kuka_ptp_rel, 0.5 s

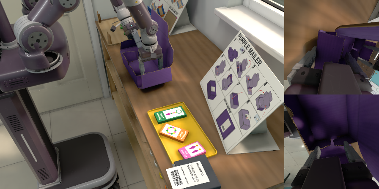R joints -14 52 20 82 0 26 -77, 490 -85 81, 1 0 -100, 100 1 1, 79. L joints 13 49 31 81 70 36 -72, 495 159 82, 19 -53 -83, 4 -84 54, 93. Torso joints 733. Base. Camera 180 -1038 793, 20 74 -65, 95 -31 -7

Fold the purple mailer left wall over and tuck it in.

R: GRIP(79.9)
L: PTP_REL {A1 2.00, A2 1.60, A3 2.01, A4 -2.94, A5 7.42, A6 10.82, A7 -5.02}
L: GRIP(86.3)
